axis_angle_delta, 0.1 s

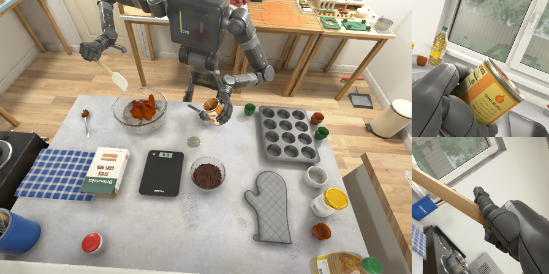R 464 -392 230, 83 -15 -54, 55 27 79, 0, tips 65 98 76, 23 44 58, 5 45 53, -13 42 47, -28 38 45. L 466 262 156, 88 -35 -33, -47 -79 -41, 57, tips 17 -10 123, 21 -84 124, 4 -81 125, -13 -82 122, -28 -86 109. Base. Camera 1067 416 865, -55 -17 -82, -35 94 4

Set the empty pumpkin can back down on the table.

right position: 0.0 0.0 0.0; rotation: 0.78 0.61 -0.15 0.2; thumb: 0.0 -0.3 0.4; index: 0.1 0.1 -0.1; middle: 0.0 0.2 0.0; ring: 0.0 0.1 0.0; little: 0.0 0.0 0.0
left position: -0.9 3.4 -1.4; rotation: -0.77 -0.19 0.61 14.7; gripper: 4.2; thumb: 0.1 -4.0 -0.9; index: 0.0 2.3 -0.3; middle: 0.0 1.1 -0.2; ring: 0.0 0.4 -0.1; little: 0.0 0.3 0.1
base: 0.0 0.0 0.0
